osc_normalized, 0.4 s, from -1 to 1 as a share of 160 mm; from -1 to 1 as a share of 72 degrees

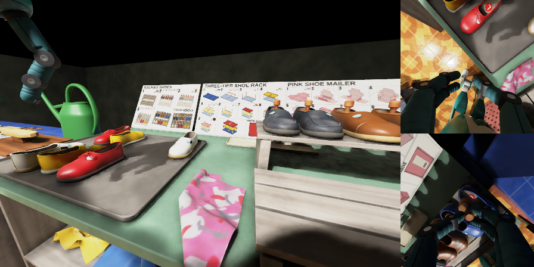R 488 -627 249, 0 0 -100, -91 -41 -1, 7, tips 0 -12 144, 12 13 145, -12 11 145. L 380 248 207, 1 0 -100, 43 -90 0, 24, tips 0 21 146, 12 -20 146, -12 -20 146. Base. Head 0 15. Camera 190 0 203, 97 0 -26, 0 -100 0

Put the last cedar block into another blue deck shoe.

[-0.021, -0.033, -0.150, -0.018, 0.029, -0.043, 1.00, 0.000, 0.000, 0.000, 0.000, 0.000, 0.000, 0.000, 0.009, 0.007, 0.000, 0.000, 0.000, 0.000, 0.000, 0.000, 0.61, 0.000, 0.000, 0.000, 0.000, 0.000, 0.000, 0.000, 0.000, 0.000, 0.000, 0.000, 0.000, 0.000, 0.000]
